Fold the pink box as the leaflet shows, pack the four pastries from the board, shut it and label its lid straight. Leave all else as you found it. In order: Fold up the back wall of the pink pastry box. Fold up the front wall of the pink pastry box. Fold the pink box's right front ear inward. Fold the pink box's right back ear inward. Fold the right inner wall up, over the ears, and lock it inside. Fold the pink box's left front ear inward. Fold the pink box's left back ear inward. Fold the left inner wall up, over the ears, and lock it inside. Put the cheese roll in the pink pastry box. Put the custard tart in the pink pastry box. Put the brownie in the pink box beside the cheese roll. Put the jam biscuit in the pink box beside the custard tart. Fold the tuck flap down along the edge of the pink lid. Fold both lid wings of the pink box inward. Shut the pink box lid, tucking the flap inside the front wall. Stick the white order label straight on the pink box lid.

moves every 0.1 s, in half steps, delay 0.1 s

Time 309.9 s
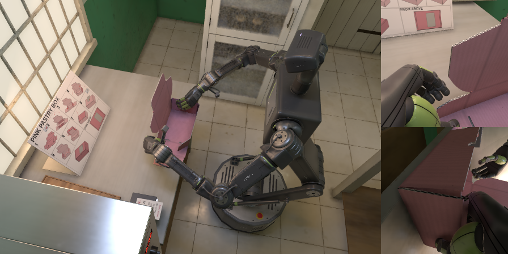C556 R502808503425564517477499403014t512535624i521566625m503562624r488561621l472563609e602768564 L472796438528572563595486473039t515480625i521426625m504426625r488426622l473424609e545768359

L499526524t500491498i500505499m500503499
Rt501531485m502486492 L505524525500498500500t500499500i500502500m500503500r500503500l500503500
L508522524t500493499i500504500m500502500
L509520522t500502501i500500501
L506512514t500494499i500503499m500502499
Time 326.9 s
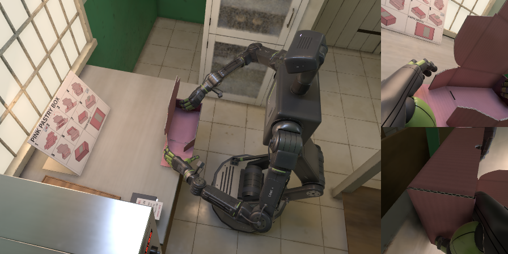C556 R507811504424563516479499402009t514536624i520560624m504561625r487561622l473561609e605766567 L506804427516545588594519473096t515531612i521375611m504374612r487374609l471380589e587783340

R503488499500500500500t500499500i500502500m500502500r500502500l500502500 L522502480487524525500t500498502i500504504m500504504e505498498
R501478498499500497500t500491500i500507500m500506500r500508500l500509500 L522502480487522525500t500498502i500504504m500505504r500504503l501503503
R500466496499502493500t501488500i501509501m500507500 L522502480487522525500t500499501i500504504m500504504
R500458496498504490500t501488500i501510501m500508500r500508500l500509500 L522500480486522527500t500498501i500506504m500505504r500504503l500503503
R500454496498504490500t501493501i500504501l500505500 L523502480485522526500
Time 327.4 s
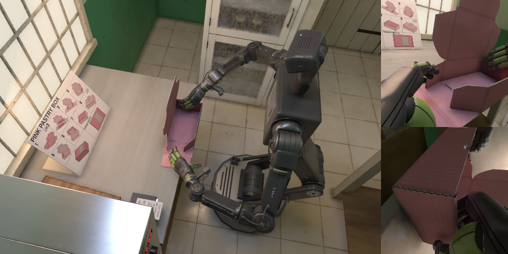C556 R507804503428567516478499402028t515526623i521569625m504568625r487569622l473571609e603763567 L512806420521560577579536451096t515527615i521380616m504379617r487380613l472383593e588782339

R498456495498502490500t500494501i500504501m500506501r500505500l500506500 L523502480486522524500t500498501i500505503m500506503r500505503l500504504
R498460490496502489500 L523500480487522525500t500497502m500504502r500503502
R497466483493504487500t500495500i500505500m500505500r500505500l500505500 L523500480487522525500i500504503m500505503r500504503l500504503
R495474475492508485500 L523500480486524524500t500497502m500503502l500503502
R491486464492510480500t501495500i500505500m500505500r500505500l500505500 L523502480486524524500t500496503i500505503m500504503r500504503l500504503
